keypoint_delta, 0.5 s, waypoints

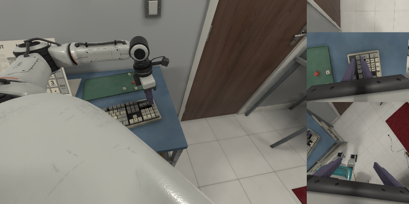R 311 71 -27, 0 100 0, 75 0 -66, 128. L -17 436 397, 11 99 4, 31 0 -95, 22. Base. Head 41 49. Camera 1337, 0 75 66, 100 0 0

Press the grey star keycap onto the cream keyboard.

R500500500 L499501500495500515505500485 B500500500
